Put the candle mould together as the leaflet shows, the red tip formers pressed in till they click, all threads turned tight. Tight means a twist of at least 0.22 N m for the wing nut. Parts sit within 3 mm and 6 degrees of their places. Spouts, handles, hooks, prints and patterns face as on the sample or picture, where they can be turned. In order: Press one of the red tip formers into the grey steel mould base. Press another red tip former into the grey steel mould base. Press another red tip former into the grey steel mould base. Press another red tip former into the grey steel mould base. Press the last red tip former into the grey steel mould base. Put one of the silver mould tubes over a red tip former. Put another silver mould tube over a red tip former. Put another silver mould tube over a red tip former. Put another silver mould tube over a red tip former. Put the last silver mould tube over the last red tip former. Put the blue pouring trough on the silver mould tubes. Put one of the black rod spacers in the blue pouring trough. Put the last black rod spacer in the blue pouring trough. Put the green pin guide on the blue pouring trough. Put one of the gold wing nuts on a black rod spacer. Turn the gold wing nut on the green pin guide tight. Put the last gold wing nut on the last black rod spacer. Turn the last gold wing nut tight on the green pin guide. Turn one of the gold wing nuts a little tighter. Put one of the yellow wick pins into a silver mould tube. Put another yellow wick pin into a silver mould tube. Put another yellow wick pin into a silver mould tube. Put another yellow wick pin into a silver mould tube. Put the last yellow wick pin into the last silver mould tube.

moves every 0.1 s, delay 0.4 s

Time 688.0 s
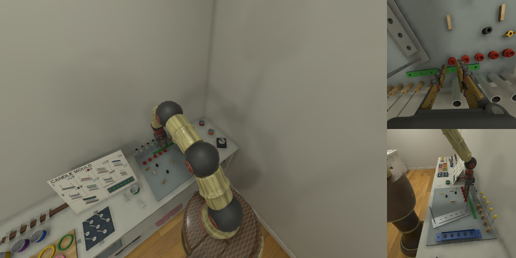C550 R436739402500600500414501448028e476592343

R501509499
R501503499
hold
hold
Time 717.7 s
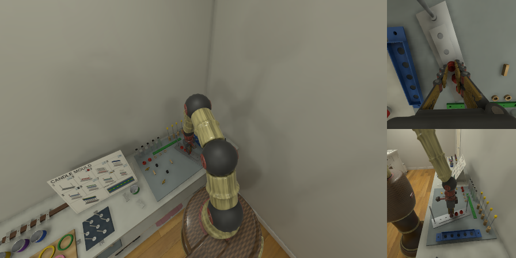C550 R491749397500600501420500440019e505587350

hold
hold
R501510496
R501505497
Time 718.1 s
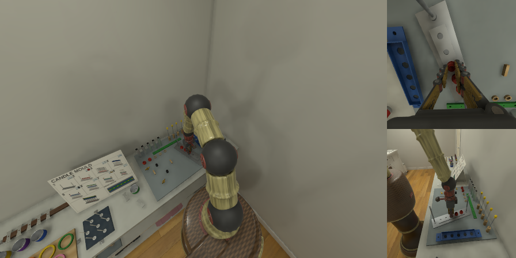C550 R490750398500600501420501440019e504588352

R500501498
R500498499
R500497499
hold
hold
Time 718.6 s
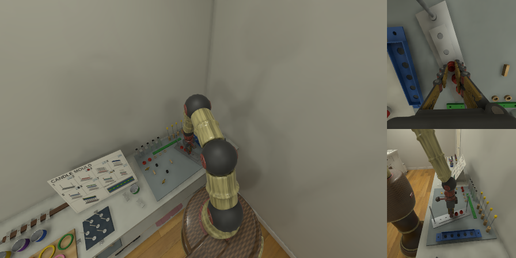C550 R490749397500600501420500440019e504588351

R500498499500500500510
R500498499500500500509
hold
hold
hold
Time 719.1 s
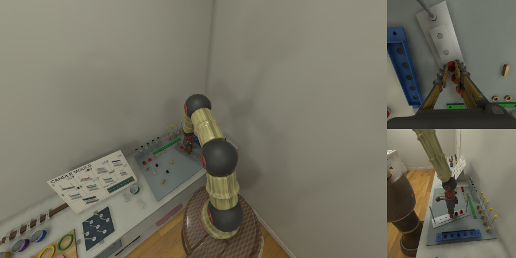C550 R491749396500600500420500440019e505587349

R500498498
R500494498
R500488498
R500481499
R497476498
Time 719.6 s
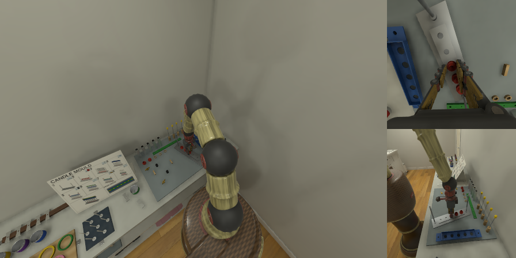C550 R491749397500600500420500440028e505587349

R488477496
R475482494
R461488491
R450491489
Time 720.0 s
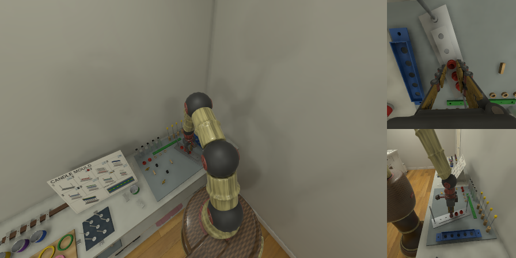C550 R491744396500600500420500440028e506584348

R444494487
R442497487
R442499487
R443499487
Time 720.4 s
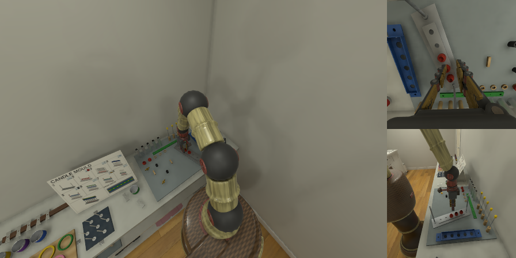C550 R479738394500600500420501440028e500579343

R443500487
R443501487500501501500
R443502488
R443502488
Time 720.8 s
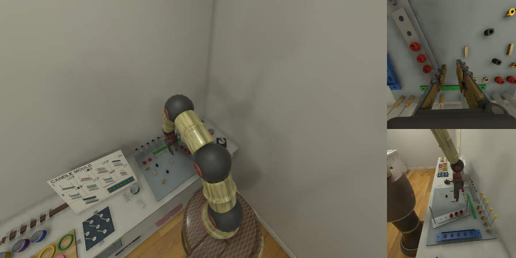C550 R455737389501600500420501440028e488581339

R444504488
R446505489
R455507490
R465508493
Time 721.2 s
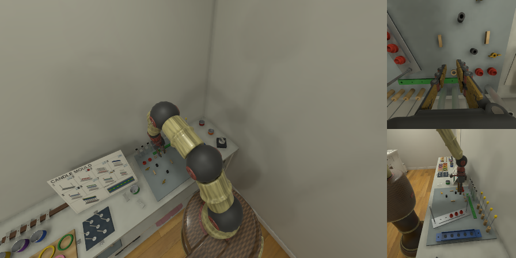C550 R431738384501600501419501441028e475585335

R479508495
R489507498
R497504499
hold
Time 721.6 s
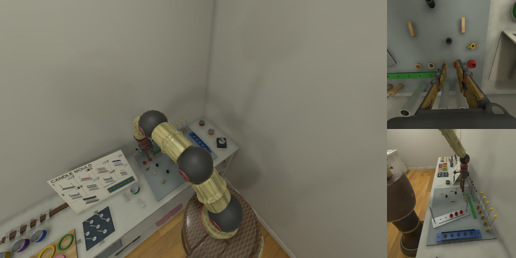C550 R410741380501600500419501441028e463593331

hold
R502498500
hold
hold
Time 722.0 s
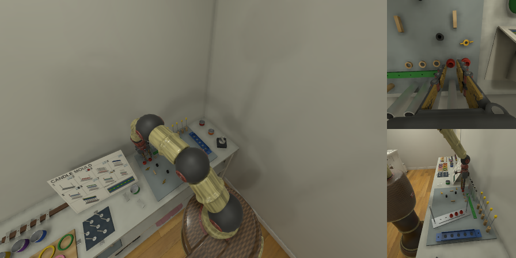C550 R405744379501600500419501441028e459597331

hold
R502498500
R503498501
hold
R503498500
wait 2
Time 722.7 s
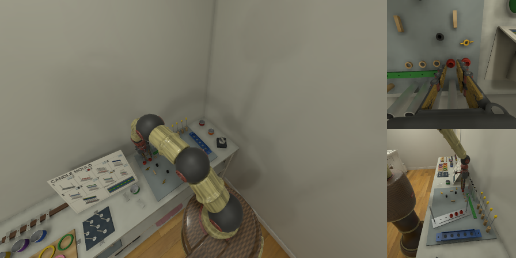C550 R406744379500600500419500441028e459597331

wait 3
R501501500
R501504500
R501510500
R501513500
R502511500
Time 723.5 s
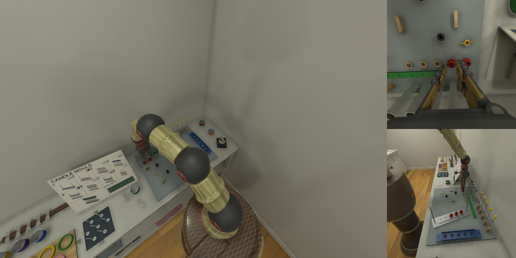C550 R406744379500600500419500441028e459597331

R502506500
R502502500
hold
hold
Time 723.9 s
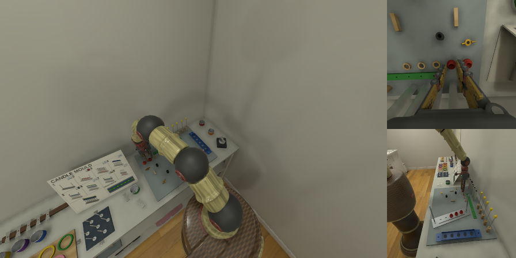C550 R406748379500600500419500441028e458601332

R501498499500500500483
R501499500
R501499500
R501499500
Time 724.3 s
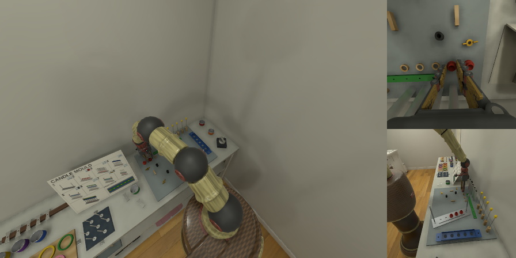C550 R406751379500600500419500441028e458602332

hold
hold
hold
hold
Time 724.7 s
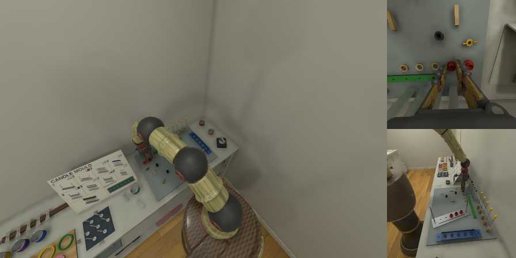C550 R406751379501600500419501441021e458603332

hold
R502497499
R502493499
R503488500
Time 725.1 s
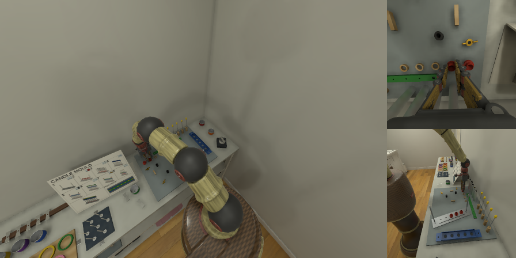C550 R406751379500600500419501441019e458603332

R509480501
R518477502
R534480503
R548486504
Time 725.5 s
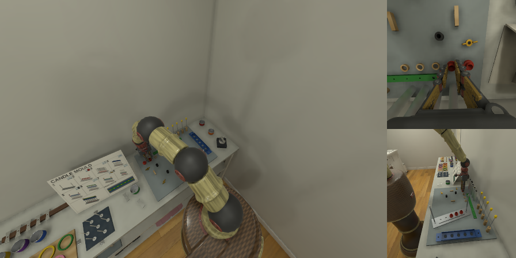C550 R406750379500600500419501441019e458602332

R557492506
R558494507500499500500
R560497506
R559497506
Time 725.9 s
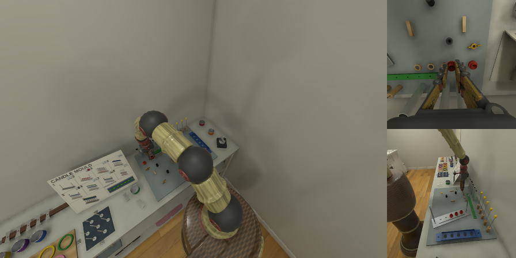C550 R416742380500600501419500441019e463594332

R559497506
R560496506
R560496506500499499500
R560496506
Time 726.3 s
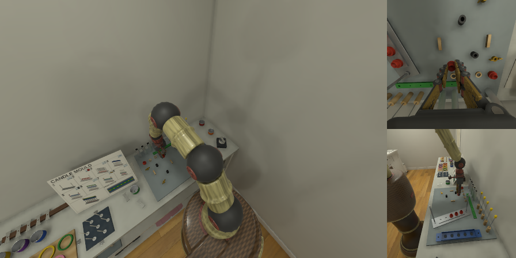C550 R439741383499600500420500440019e475586335

R559497506
R559497507
R559497506
R556498506500499499500
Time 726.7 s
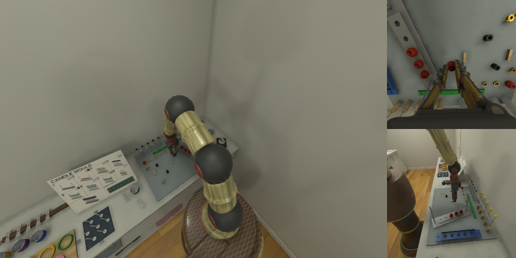C550 R463740386499600500420500440019e488581338

R548503505
R537508504
R522511502
R509510500
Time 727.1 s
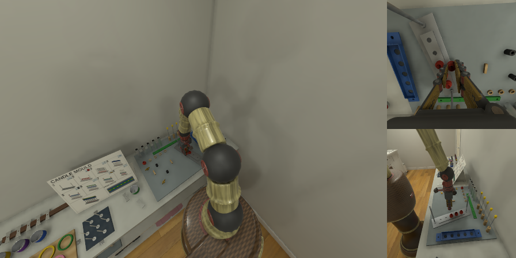C550 R487739389499600500420500440019e502578341

R501505499
hold
R500498498
hold
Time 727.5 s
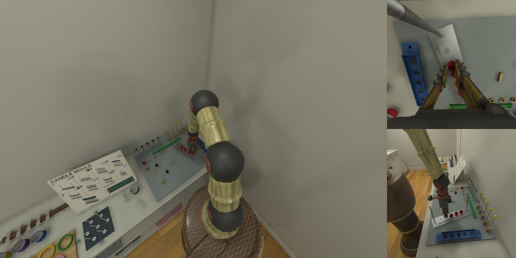C550 R499743390500600500421500439019e510580345

hold
hold
hold
hold
